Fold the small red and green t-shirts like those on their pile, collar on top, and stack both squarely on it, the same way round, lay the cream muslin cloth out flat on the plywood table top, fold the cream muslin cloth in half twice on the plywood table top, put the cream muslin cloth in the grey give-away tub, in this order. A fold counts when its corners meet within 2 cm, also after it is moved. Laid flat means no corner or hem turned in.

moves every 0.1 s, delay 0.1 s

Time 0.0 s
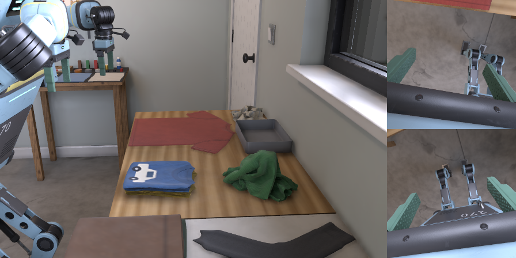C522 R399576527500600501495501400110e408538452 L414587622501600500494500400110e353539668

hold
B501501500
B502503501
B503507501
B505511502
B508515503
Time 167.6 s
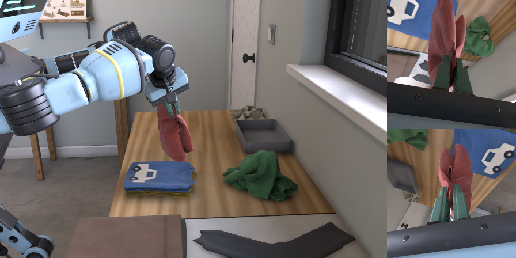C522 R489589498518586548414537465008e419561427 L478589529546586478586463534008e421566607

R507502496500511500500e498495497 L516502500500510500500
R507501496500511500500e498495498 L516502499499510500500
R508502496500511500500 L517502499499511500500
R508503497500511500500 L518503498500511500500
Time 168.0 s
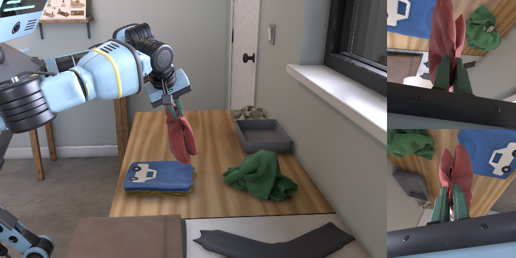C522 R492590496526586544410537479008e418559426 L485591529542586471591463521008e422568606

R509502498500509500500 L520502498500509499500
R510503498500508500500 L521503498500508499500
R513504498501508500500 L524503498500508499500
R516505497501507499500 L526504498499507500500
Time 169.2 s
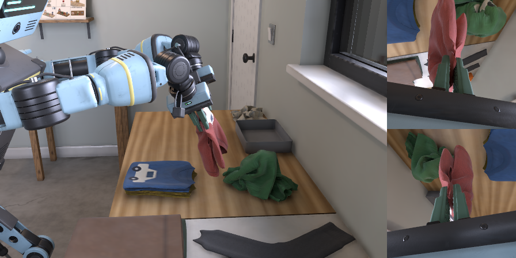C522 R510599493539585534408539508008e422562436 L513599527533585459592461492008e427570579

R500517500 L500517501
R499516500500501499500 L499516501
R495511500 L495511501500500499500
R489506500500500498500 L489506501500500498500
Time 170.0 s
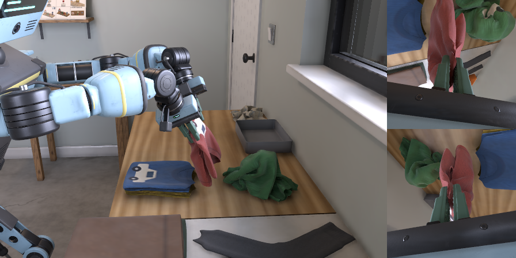C522 R500607494544584533410544509008e419563425 L504607528536584459590457491008e425579597

R480504502500500498500e493493486 L480504502500501498500
R481504501500501497500e493497485 L481504503500500498500
R481506501500501498500e493496487 L482505503500500498500
R482504502500500498500e493496488 L482504502500500497500
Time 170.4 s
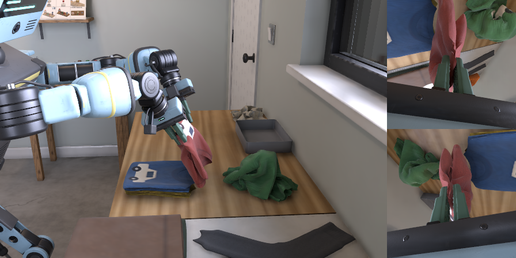C522 R492609495547582533412547509008e416561419 L495609529539582458588454491008e423581606

R482505502500500498500e495499490 L482506502500500497500
R483506502500500497500e495498491 L483506502500501497500
R483507501500500497500 L483507502500501497500
R483507501500500497500 L483508502500500497500e493502515
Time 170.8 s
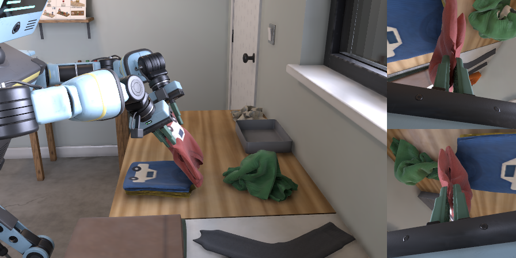C522 R483612496550580533414550509008e413560415 L487612530543580458586449491008e420583613

R484507501500500497500 L484508502500500497500
R484508502500500497500 L485508502500500497500
R485509502500501497500 L485509502500500497500
R485509501500501497500 L486510502500500497500
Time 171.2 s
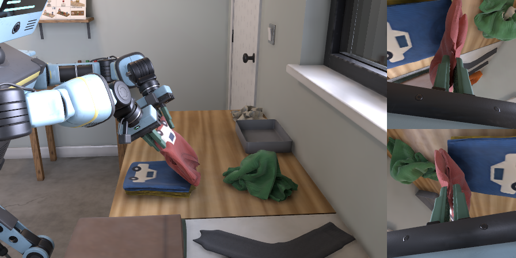C522 R477615497553578532416554509008e412560412 L481615530546578458584446492008e417585619

R486510501499500497500 L486510502500500497500
R486511501499500497500 L486510502500500497500
R487511501500500497500 L487511502500501497500
R488510501500500497500 L488511501500501497500
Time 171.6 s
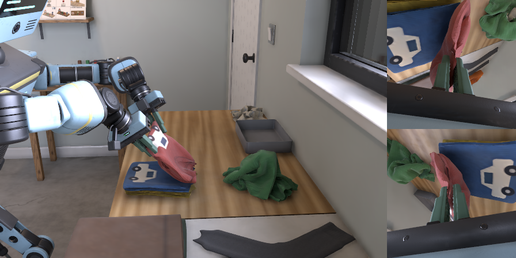C522 R471619497557576532419557508008e411562410 L475619531549576457581442492008e414588623

R489510501500500497500 L489511501500500497500
R489511501500500496500 L490512501500500497500
R490512500500500496500 L491511501500500497500
R492511500500501496500e501505500 L492511501500500496500
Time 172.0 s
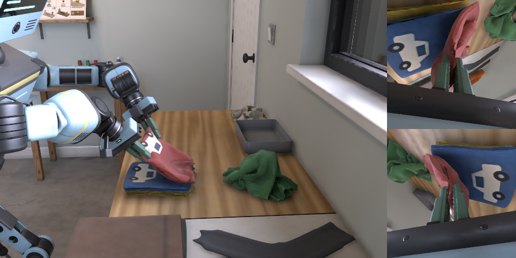C522 R466624498560573532421561508008e411566409 L470624531552574457579439492008e412591626

R493511501500501496500e502507501 L493512501500500496500
R493512501500500496500e502509500 L494513501499500496500
R494512500500500497500e501511499 L494513501499500496500e496505503
R494511500500500497500 L495511501500500496500e495507504
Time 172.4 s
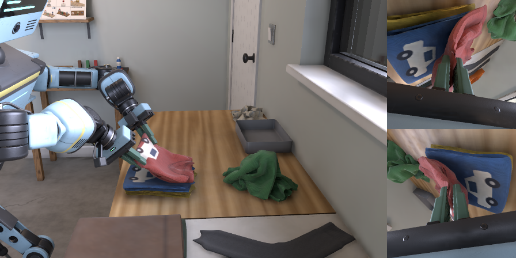C522 R464629498564570531425565508008e412569409 L467630532557570456575435493008e410595628

R495511500500500497500 L495511501500500497500
R495510501500500497500 L496511501500500498500
R496510501500500497500 L496511501500500498500
R496510500 L496510501500500498500
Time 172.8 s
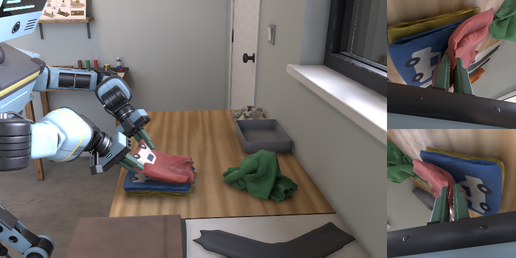C522 R461634498567568531427568508008e412574409 L465634532559568456573432492008e408598629

R497510500499500498500 L497510501500500498500
R497509500499500498500 L498509500500500498500
R497509501500500498500 L498509500500500498500
R498508500500500498500 L498508500500500498500
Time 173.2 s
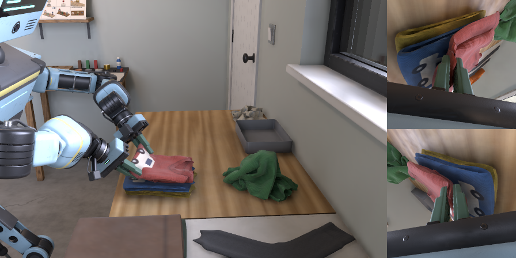C522 R460638498568566531429570507008e413577409 L464638532560566456571430492008e407602629

R499506500 L499505501
hold
hold
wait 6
R500500499500499499500 L498500500500498499500
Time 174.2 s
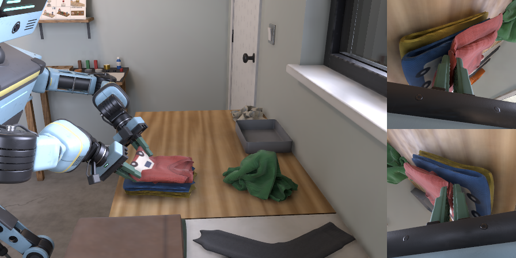C522 R460640498569566531429571507008e413579409 L463640532561566456571430493008e406602630

R500500499500498499500 L496501500500497498500
R500501499500497499500 L495501500500497498500
R500500500500497499505 L497500500500497499505
R500500500500497499500 L498500500500497499500
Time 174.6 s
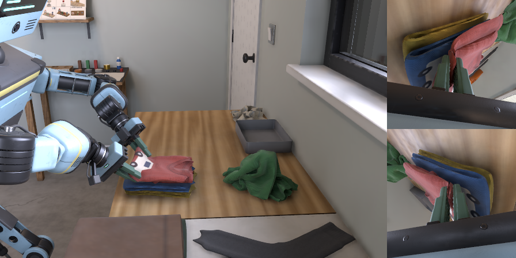C522 R460640498568565533430571504008e412579408 L462640532564565458570428495008e406604629

R501500500500498499510 L499500500500498500510
R502499500500499499503 L500499500500499500503
R502498500 L502498501
R502497500501500500507e500495500 L503497501500500500506
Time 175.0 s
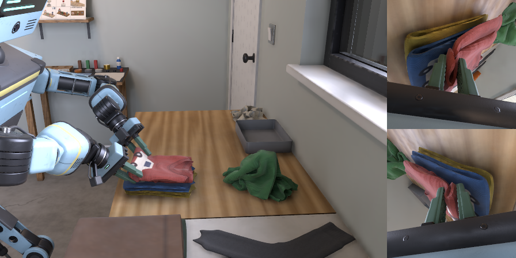C522 R460640498568564534431572502012e412579407 L461640532565565460570428497012e406605629

R502497500501500500516 L503497500500500500516
R502497500500500500500 L502497500
R501497500 L501497500
R498497500 L498498500
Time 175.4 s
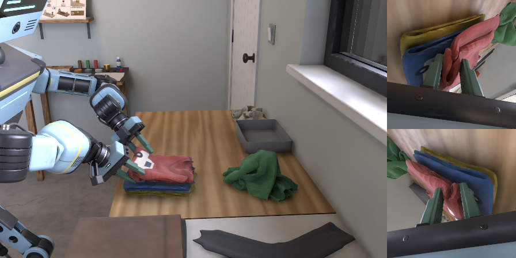C522 R461638498568564535431572503028e412577407 L462638532565564460569428497028e407604629

R494498500500500501503 L494498500500500501503
R489498499 L489498501
R486498499500499501500 L485498501500499501500
R484498499500499501500 L482498501e498498503
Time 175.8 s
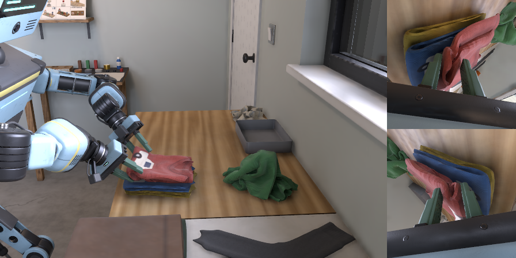C522 R458637498568565535430571503031e411577406 L459637533565565460570429497031e406604629

R483497498500499501500 L482498501500499501500
R481496498500499502500 L480497502500499502500
R479495498e497494497 L478495502
R480494498500499502500 L479493502501499502500
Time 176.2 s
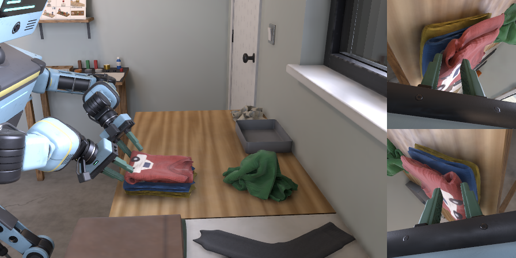C522 R450636497565566536428570502031e410576404 L451636533564566461572430499031e405603631

R482493497500499502500 L482493502
R487492496500499503500 L486492502500500503500
R491491496500500504500 L489491503500499504500
R494489497500500505500 L491489504500499505500
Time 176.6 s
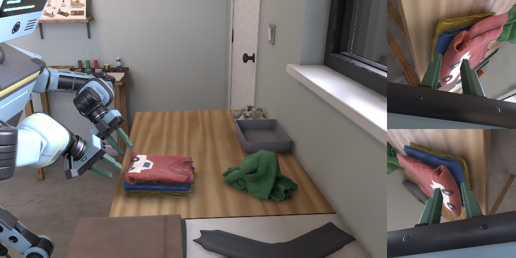C522 R443633496563569537426567501031e407572402 L443633534562569462574433499031e405601632

R495488496499499506500 L493488505500500506500
R495487496499499506500 L494487505500500506500
R496487496500499505500 L495487505500499505500
R497488496500499504500 L497487506500499504500
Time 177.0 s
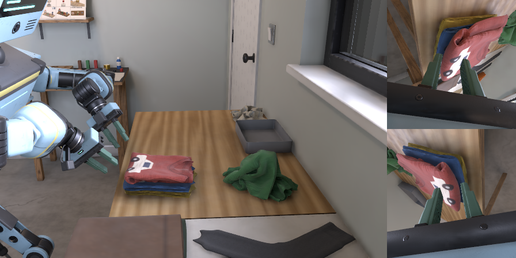C522 R441627494557574537421561500031e404567399 L440627536556574462579439500031e405597633

R498489496500500504500e493486496 L498488506500500504500e499486504
R499493498 L499493503
R500497499
hold
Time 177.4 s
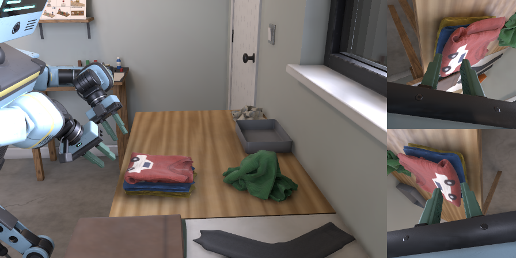C522 R440623493553576537418557500031e403563398 L440623538553576463582443500031e405593634

hold
R502499498499498501500 L506500505501499502500
R503498495497496501500 L512501510502499504504
R505498493496496501500 L515501512503499505500
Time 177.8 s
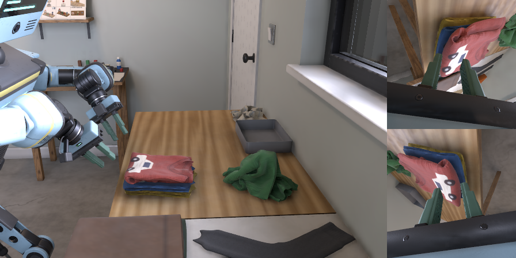C522 R441623492552577538418557498031e402562397 L442623539552577464583444500031e404593635

R505498493496496501500 L515502512503498505507
R505498493496496502500 L516502512503498505500
R506498492495496502503 L517503512503499505503
R506497492495495502500 L518503511503499506500
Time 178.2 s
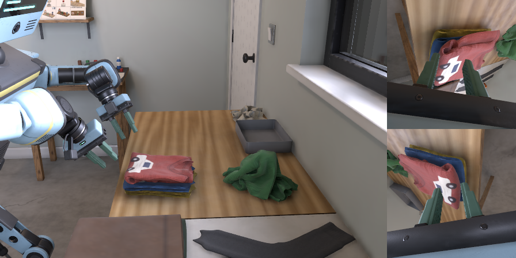C522 R443622489548580536417554489032e400559397 L449624545547583469587451500042e404591636

R507497492495495502500 L519504511503498506504
R507497492495495502500 L519505509504498506500
R508497493494495502500e499491502 L519505508504498507504
R509497493494494502500e499489503 L520505506504498507500
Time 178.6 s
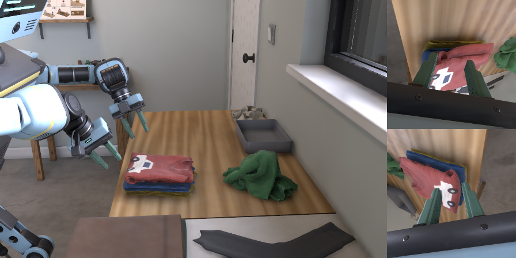C522 R446621486543584533416551479034e399557397 L457627549540588474591459500050e407590633

R509496493494494502503e500492503 L521506504504498507503
R510496492494493502500 L522507501504498507500
R511496492494492502500 L523509499504499508504
R512496493494492502500 L525511498503499508500
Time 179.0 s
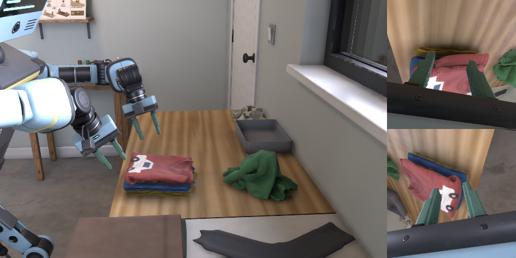C522 R450619482536589529418545464037e399554398 L468630550529594482596471500057e412589626

R513496493494492502500 L527513498503499508503
R513496493493492503500 L527515497504499509500
R514496493493491503503 L525515496504499509504
R515496493493491502500 L522515496504499508500
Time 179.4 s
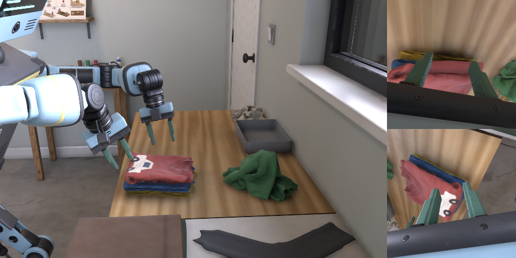C522 R455617479530592524421538452037e401553401 L478636550517598487598483500064e419590613

R515497494494491502500 L518515497504499508500
R515497494494491502500 L513514497504500508500
R515497494493490503500 L508512496503500506500
R515497495493489503500 L505511495503500504500
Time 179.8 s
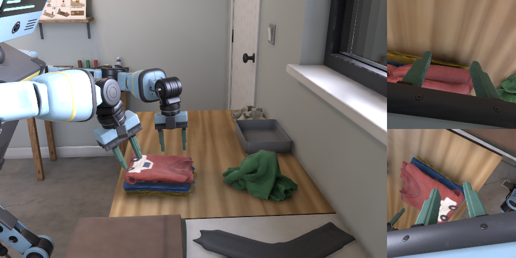C522 R462616476524595519428530438040e405553405 L485642548505600493600495500064e424590601

R514497496494488503500 L503510496503499504500
R513497496494488503500e508498513 L502507494502499503500
R512498497495487502500e508497514 L501503492501500501500
R511497499495487502500e508500513 L501501490502500500500
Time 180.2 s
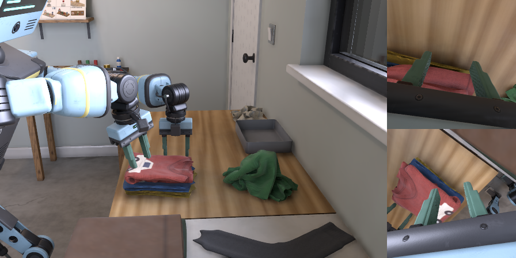C522 R468615474516598514439521424040e408553410 L486646546500600496600500501064e425591594

R510497499496488502500e508502512 L500500488502500500500
R509498499496488502500 L500500486
R509499498496488502500 L500500488501500500500
R508499499496488501500 L500500491501500500500
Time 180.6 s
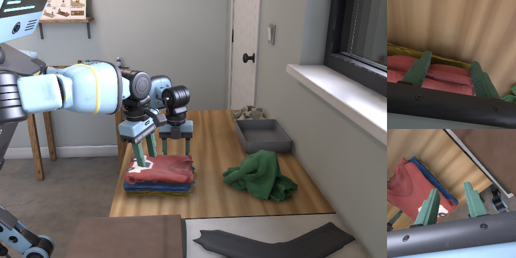C522 R472614474511599510454514412040e412554415 L486646541500600498600500501064e426590589

R508499499496488501500 L500499495501500500500
R507500500496488502500 L500496497501500500500
R507500501497488502500 L500493499
R506500501497489502500 L500490501500502500500
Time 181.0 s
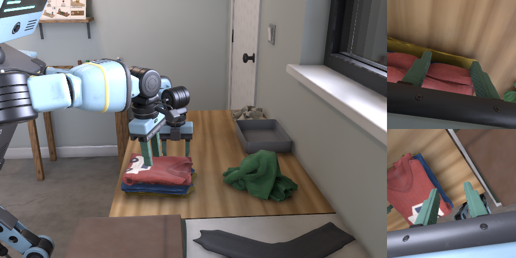C522 R475613474506600506470507405040e414555420 L486645539500600500600500501064e426589587

R505500500497490501500 L499488502499504499500
R504500501498491501500 L498486502498507499500
R504500500499492501500 L497485503498509499497
R503500500499493501500 L496484504499510498500
